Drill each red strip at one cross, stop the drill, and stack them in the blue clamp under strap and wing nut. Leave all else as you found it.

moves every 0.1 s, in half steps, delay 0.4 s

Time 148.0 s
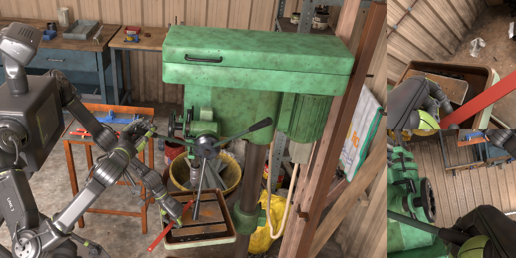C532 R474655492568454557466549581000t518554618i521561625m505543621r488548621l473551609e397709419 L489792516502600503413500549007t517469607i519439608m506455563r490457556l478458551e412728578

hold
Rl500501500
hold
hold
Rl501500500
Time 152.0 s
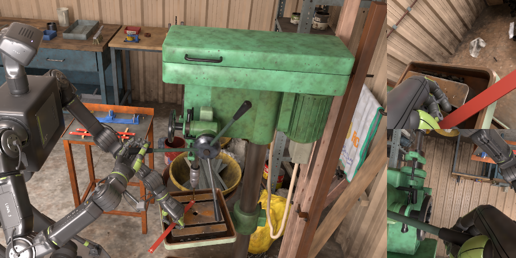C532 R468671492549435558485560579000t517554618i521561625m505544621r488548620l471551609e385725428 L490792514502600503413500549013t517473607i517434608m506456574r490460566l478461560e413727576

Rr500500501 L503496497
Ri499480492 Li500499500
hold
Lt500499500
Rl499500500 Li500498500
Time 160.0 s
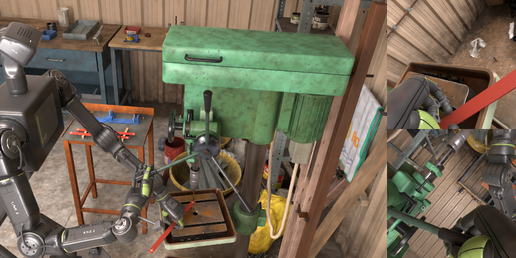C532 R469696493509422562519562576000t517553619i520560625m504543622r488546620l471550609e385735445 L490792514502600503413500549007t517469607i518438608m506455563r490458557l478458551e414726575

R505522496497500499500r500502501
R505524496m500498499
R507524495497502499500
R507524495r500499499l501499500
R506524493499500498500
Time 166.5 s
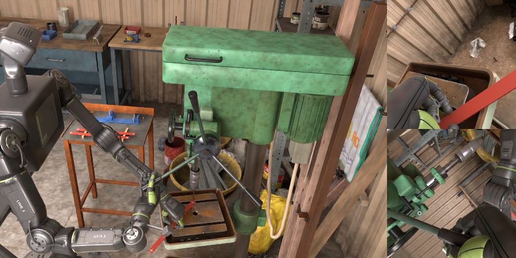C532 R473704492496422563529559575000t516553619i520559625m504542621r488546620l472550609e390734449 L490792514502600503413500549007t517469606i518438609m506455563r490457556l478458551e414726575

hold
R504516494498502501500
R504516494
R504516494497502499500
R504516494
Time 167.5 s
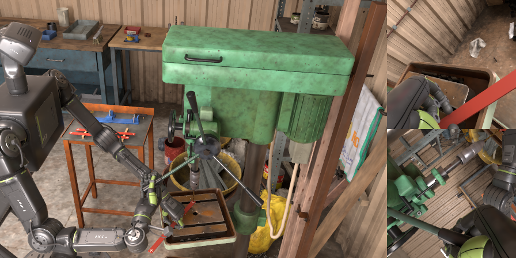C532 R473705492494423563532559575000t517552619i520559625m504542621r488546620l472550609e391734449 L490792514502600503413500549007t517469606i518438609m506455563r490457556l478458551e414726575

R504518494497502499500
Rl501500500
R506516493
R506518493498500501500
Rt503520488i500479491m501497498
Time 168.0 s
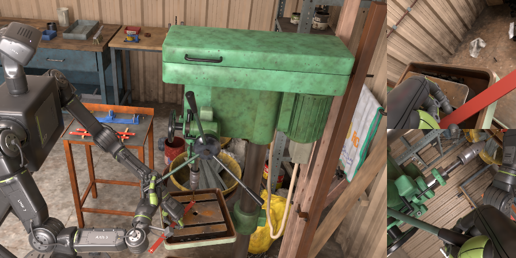C532 R474706492493423563532558575000t516552619i520559625m504542621r488546620l472550609e392734449 L490792514502600503413500549007t517469607i518438609m506455563r490457556l478458551e414726575

hold
R498506494499502498500
R502504493m499498499
hold
hold
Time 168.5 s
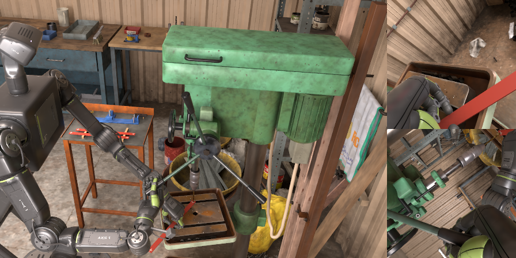C532 R475708492492423564532558575000t517553619i522560625m505543621r488546620l473550609e393733450 L490792514502600503413500549007t517470607i518439608m506455563r490457556l478458551e414726575

Rr501499500
hold
Ri493479491r501498499
hold
Rt501519489r500498499
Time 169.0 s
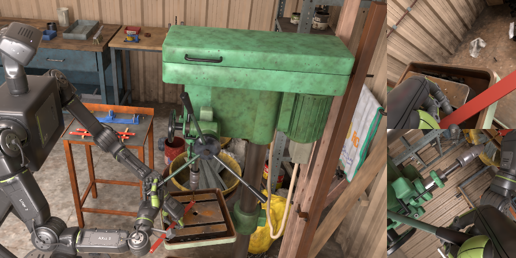C532 R474708493491423564532558575000t519554619i526559625m504541620r488546620l473550609e393733450 L490792514502600503413500549007t517469607i518439608m506455563r490457556l478458551e414726575

Rt504519489i503479491r500499499
hold
Ri501478491m501498499
hold
R498498494499500503500
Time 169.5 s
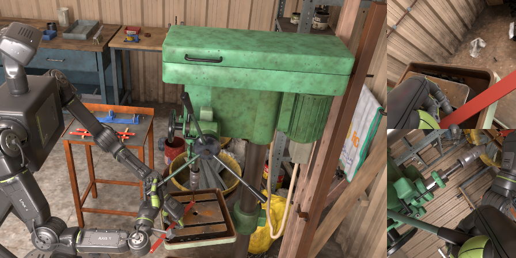C532 R475708492491423563533558575000t515554619i516560625m504542621r489545619l473550609e393733450 L490792514502600503413500549007t517469607i518439608m506455563r490457556l478458551e414726575

R490488495500502511500m500499500r500500501
R483472496499502520500i504479492
R475456496500500530500r500499500e461508482
R471438496502500540500r500497498e459506475
R471420498503500548500m500498499
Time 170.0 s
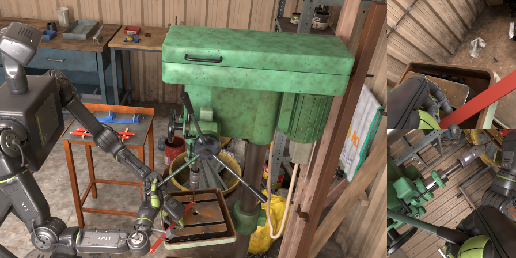C532 R474708492491423563533558575000t517554619i516561625m505542621r489545619l473550609e393733450 L490792514502600503413500549007t517469607i518439608m506455563r490457556l478458551e414726575

R473406497503502554500
R482394496503502561500
R494390496504500563500r500499500
R507390495504500563500
R519390495504500563500
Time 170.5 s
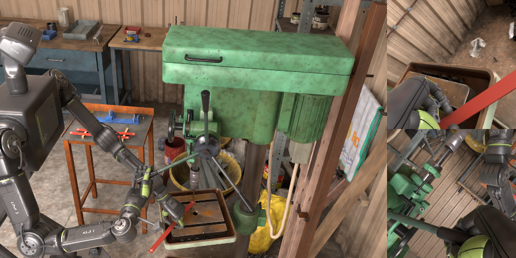C532 R468694493515422561514563576000t517554619i519561626m505542621r488545619l473550609e383735444 L490792514502600504413500549007t517469607i518439608m506455563r490457556l478458551e414726575

R533394492504500563500r501498499 Lt499495497i502508496
R544400492504500563500e579396453
R559404491504500563500i500478491e585392475
R567412490503500561500t503518489r500499500e585390494
R574424487503500561500e581396510
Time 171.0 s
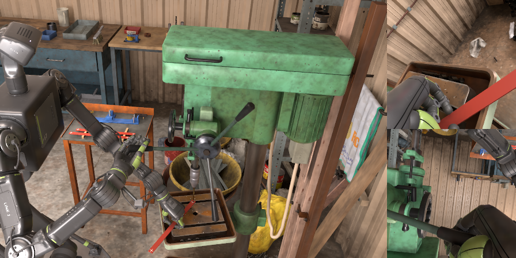C532 R470663493559443557476555580000t517554619i519561626m505542621r488546619l473550609e392715421 L490792514502600504413500548007t517469607i518439608m506455563r490457556l478458551e414726575

R574438487504500556500i503479491
R566452488502500546500r500497499
R555468488503500537500 L499500498
R543480488503500526500i500478491 L499492498
R527488488503500518500r501498499 L497486499
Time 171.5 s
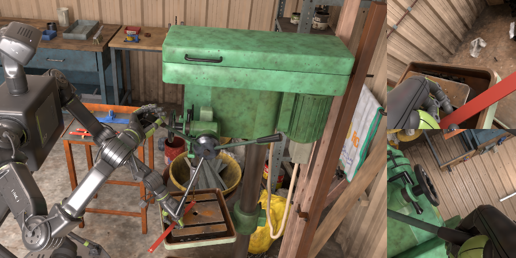C532 R484642492580476555453533582000t517554619i516561625m505542621r488546620l473550609e410692418 L490792514502600503412500548007t517469607i519439608m506455563r490457556l478458551e414726575

R511496489 L494482500
R501502491499498503500 L485482506
L473482512e485514535
L462482518e480516544
L458474520
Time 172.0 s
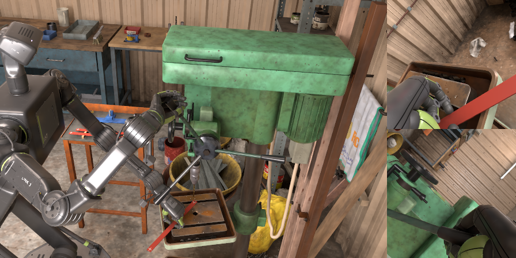C532 R498633491584500555446515583000t517554619i519561625m505542621r488545620l473550609e421677425 L490791515501600504412500548007t517469607i519439609m506455563r490457556l478458551e414726576

L458466520
L466468517
L474474512
L487484505
Rt504518490
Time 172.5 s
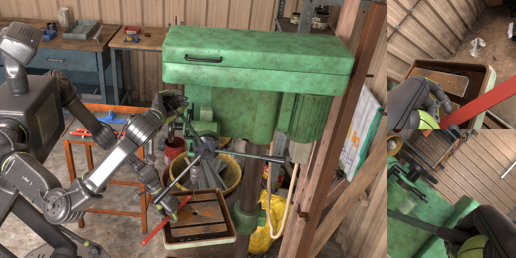C532 R498633491584502555445515583000t517554619i519561625m505542621r488545619l473550609e421676425 L483786519502600503413500548007t517469607i519439609m506455563r490457556l478458551e409730585

L499498498500500500500
hold
hold
hold
hold
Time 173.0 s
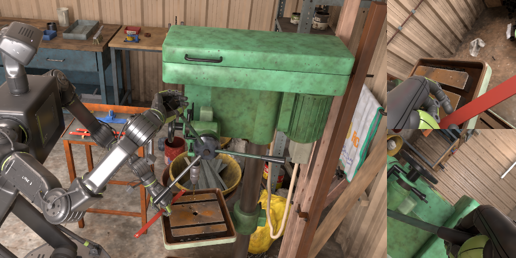C532 R498633491584501555445515583000t517554619i519561625m505542621r488545619l473550609e421676425 L477781522502600503413500548007t517469607i519439609m506455563r490457556l478458551e406732591

hold
Rr500497499
hold
hold
hold
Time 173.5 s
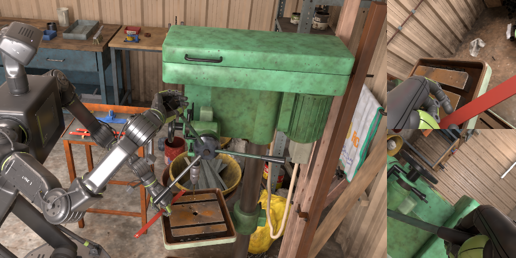C532 R498633491584501555446515583000t517554619i519561626m505542621r488545619l473550609e421676425 L477781522502600503413500548007t517469607i519439609m506455563r490457556l478458551e406732591

Rr501498499 L494492519499494498500
Rm500498499 L489486545499488498500
L482484571499480496500
Rr501497499 L478480589500474494500
L474476608500470494500
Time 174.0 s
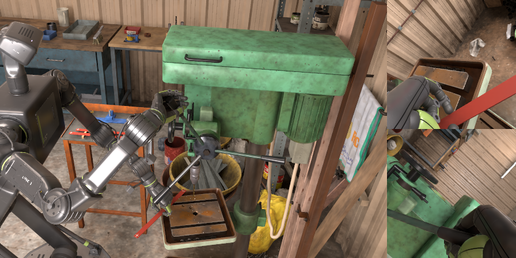C532 R498633491584501555446515583000t517554619i519561626m505542621r488545619l473550609e421676425 L477781522502600503413500548007t517469607i519439609m506455563r490457556l478458551e406732591

Rm499498499r500498499 L472470619500466494500e446498578
L470470625500464494500
Rm500498499 L472472624500466494500
Rt506517489m501497498r501497499l500499500 L471472622500466494500
L471470622500464494500
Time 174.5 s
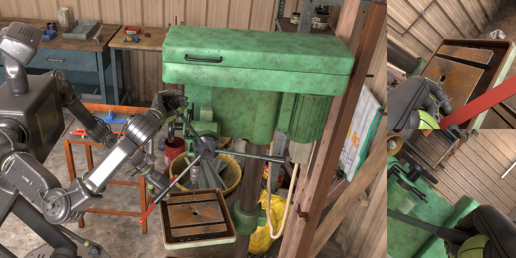C532 R498633491584501555446515583000t518554619i519561626m505542621r489545619l473550609e421676425 L473777543506600502405505530007t517469607i519439609m506455563r490457556l478458551e395734606

Rm500498499 L472470624500464494500
Rt503518490m499500500r500499499 L471472622500466494500e445464563
Rm499499500l500501500 L467472623500464494500e444458562
L463472618500464494500
Rt505518490m500497499 L452476616500462496500
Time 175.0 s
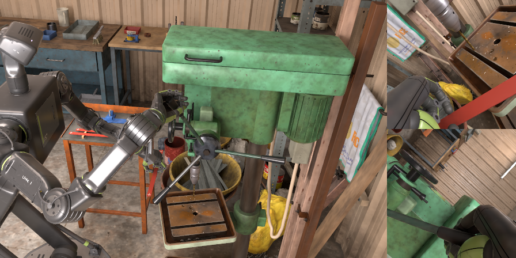C532 R498633491584501555446515583000t519554619i519560626m506542621r489544619l473550609e421676425 L466769578511599503401511497007t517469607i519439609m506455563r490457556l478458551e379731626

Rm500497498 L441480612501458497500
Rl500499500 L429484606500456500500
Rt506518489 L419488598500456500500
Rm501497498 L411492593501454502500
L408494590501454502500t501495497e426472498
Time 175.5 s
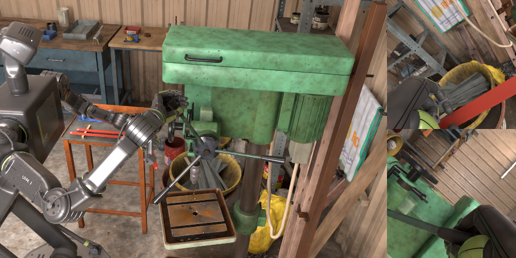C532 R498633490584501555445515583000t517554619i519561626m505542621r489545619l473550609e421676425 L457763612515599506408516463007t517469607i519439608m506455563r490457556l478458551e362720641

Rl500501500 L406494591501454502500e427476489
Ri501477490m501498499 L406494591501454504500e431482481
L404494591501452504500e435488475
Ri499476490l500499500 L404496591501452504500e443492472
Ri496475489m500499500 L404496591501452504500e450494474
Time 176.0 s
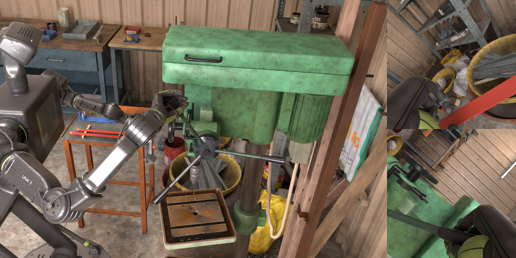C532 R498633490584501555445515583000t517555619i519561626m504541620r489545619l472549609e421676425 L436760641511599511431515429007t517469607i519439608m506455563r490457556l478458551e342710645

Ri495474488 L405494589501454502500e459494475
L414494584501456502500e468512467
Ri497475488l500501500 L423502574499462503500e483524466
Ri498476489m501498499 L442524556491470504500e497522480
L461544538484480502500e509514495
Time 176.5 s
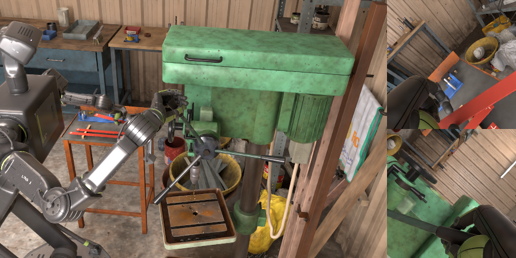C532 R498633491583501555445514583000t520554619i525560625m505540620r489545619l472549609e421676425 L411759667503599514468515407007t517469607i519439608m506455563r490457556l478458551e325706639

Ri499477490l501500500 L482546520484490502500e511510502
Ri498476489 L493538505487496500500t500495496e512508504
Ri496475488 L501520497494500500500i500507497
Rt503518489
Ri498476489 L500496496
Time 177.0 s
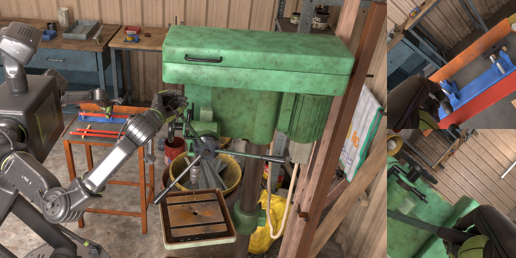C532 R498633491584501555446515583000t518555619i522560625m504540620r489545619l472550609e421676425 L393764686498600507498507400007t518469607i519439608m506455563r490457556l478458551e321710633

hold
Ri499477490
Ri502479491
Rt507518489i501478491
Ri498476489 L500496496
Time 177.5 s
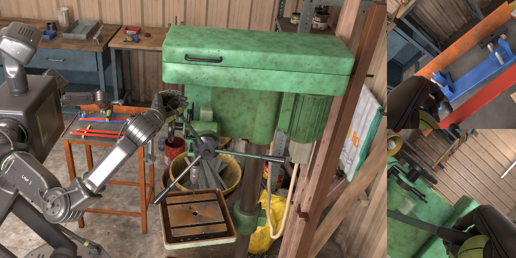C532 R498633491584502555445515583000t517555619i521560625m505540620r489545619l473550609e421676425 L392770686497600501499501400007t518469607i518439609m506455563r490457556l478458551e322711634

hold
hold
hold
hold
hold
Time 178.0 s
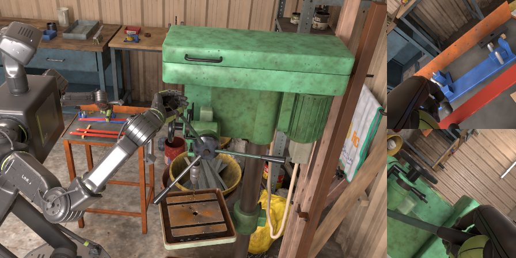C532 R498633491584501555446515583000t518555619i522560625m505540620r489545619l473550609e421676425 L393770686497600501499501400007t518469607i518438609m506455563r490457556l478458551e322711634

hold
hold
hold
hold
hold
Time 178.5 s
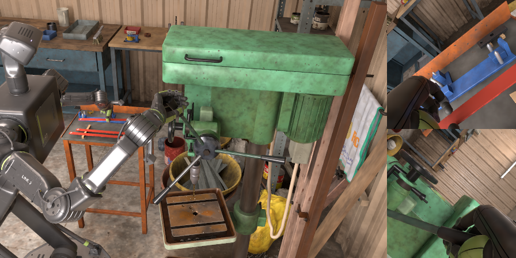C532 R498633491584501555446515583000t517555619i521560625m505540620r489545619l473550609e421676425 L393770686497600501499501400007t518469607i518438609m506455563r490457556l478458551e322711634

L499514498500502500500
L499532498499506503500
L500540500500508504500
Rt506518489 L500536500501508502500
L499528498
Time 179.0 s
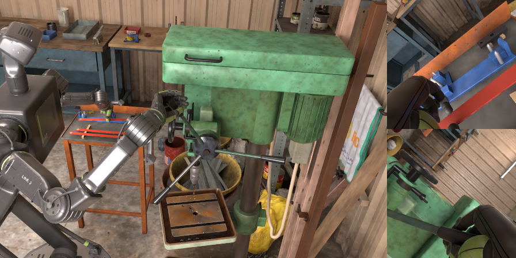C532 R498633491584501555446515583000t517555619i521560625m505540620r489545619l473550609e421676425 L393770686497600501499501400007t518469607i518438609m506455563r490457556l478458551e322711634

L499520498501502502500
Rt507518489 L499514498t499496497i502508495
L499514498t499497498i501506497
Lt500499499i501502499
Lt500501500i499499500
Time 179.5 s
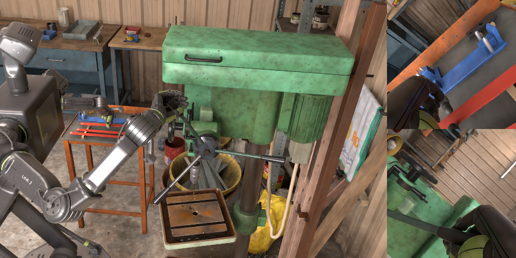C532 R498633491584501555446515583000t517555619i521560625m505540620r489545619l473550609e421676425 L392781687495600501494500400007t518469607i518438609m506455563r490457556l478458551e324714632

L499500496t500504500i499497500
Lt500506502i499495500
Lt500503500
hold
hold
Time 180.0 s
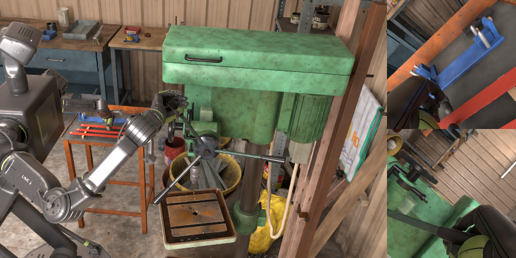C532 R498633491584501555446515583000t517555619i521560625m505540620r489545619l473550609e421676425 L393784687494600501493500400007t518469606i518438609m506455563r490457556l478458551e325715632

L499494498
L499480498t500499500e496488508
L500464496i500499500m500500501e491482510
L504454488501500497500i500500499m500501505r500501502l500501501e489484504
Rt508519489 L508454476t500502500i500498499m500502507r500502506l501502505
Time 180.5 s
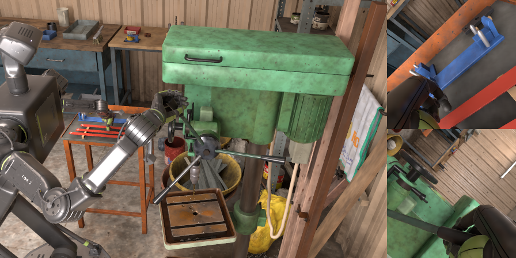C532 R498633491584501555446515583000t517555619i521560625m505540620r489545619l473550609e421676425 L393784687494600501493500400014t517473607i517433609m506455563r490457556l478458551e325715632

L512466459499502496500i500499499m500501507r500501505l501502504
L517478449498502494500m500500506r500503504l501501506
L514486452500500494500r500502503l500501504
L512490463499500496500m500500503r500501503l500501504
Rt508519488 L506494481499500498500r500500502l500500502
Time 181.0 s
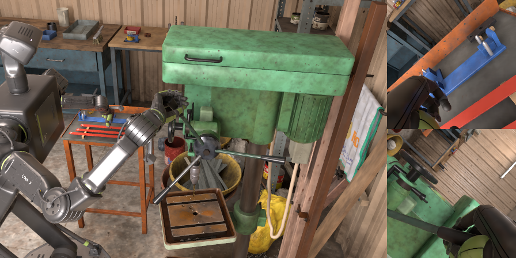C532 R498633491584501555446515583000t518555619i521560625m505540620r489545619l473550609e421676425 L393776684495600501493501400013t518473607i517433608m506457567r490458558l478459552e323712633

L502496493r500500502
Lr500499501
Lr500499501
hold
hold
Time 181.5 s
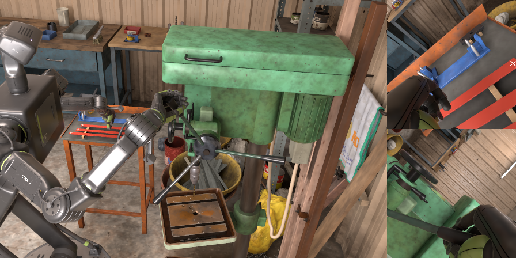C532 R498633491584501555446515583000t518555619i521560625m505540620r489545619l473550609e421676425 L397773675499600500493500400015t517475607i517432608m506457574r490461564l478461559e321714630

hold
hold
hold
hold
hold
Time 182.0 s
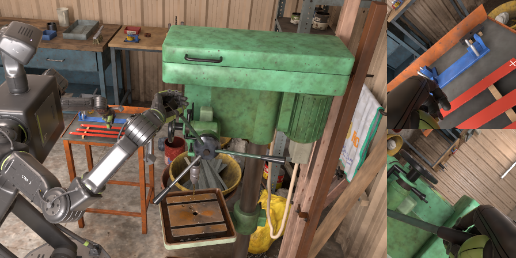C532 R498633491584501555446515583000t518555619i521560625m505540620r489545619l473550609e421676425 L397773674499600500493500400015t517475607i517432608m506457574r490460566l478461559e321714630

hold
hold
hold
hold
hold
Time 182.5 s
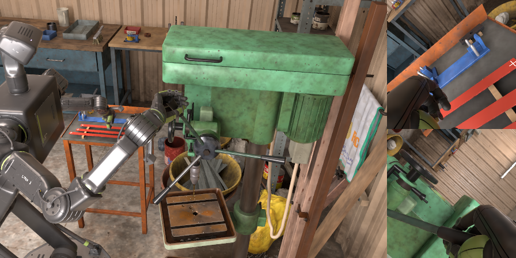C532 R498633491584501555446515583000t518555619i521560625m505540620r489545619l473550609e421676425 L397773674499600500493500400015t517475607i517432608m506457574r490460566l478461559e321714630

hold
hold
hold
Rm500499500
hold
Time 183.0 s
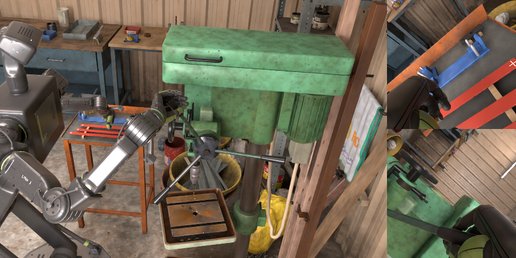C532 R498633491584501555446515583000t518555619i521560625m505540620r489545619l473550609e421676425 L397773674499600500493500400015t517475607i517432608m506457574r490460566l478461559e321714630

hold
Rm501498499
hold
Rm500499499
Rm499502501r500499500
